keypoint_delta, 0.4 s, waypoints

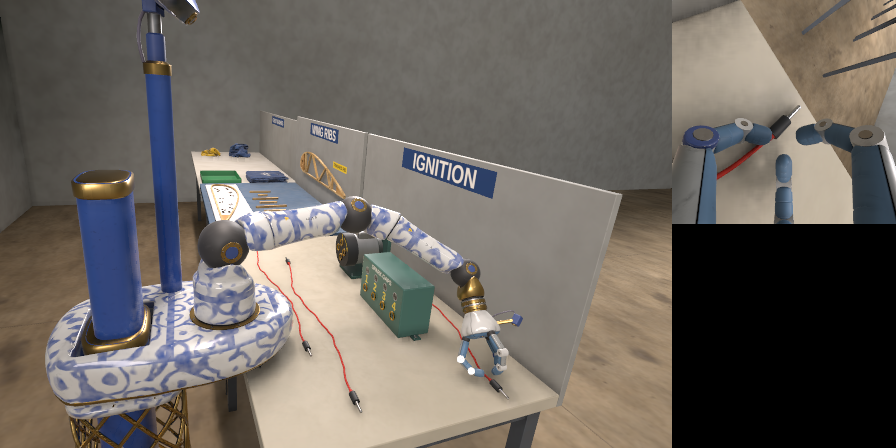R 407 597 787, 17 75 -64, -73 -34 -60, 29, tips 0 -23 133, 19 11 132, -20 11 132. Base. Camera 625, 2 30 95, 100 -7 0

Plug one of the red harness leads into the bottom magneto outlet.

R507518483499498497506501502t500500500i500500500m500500500 B500500500
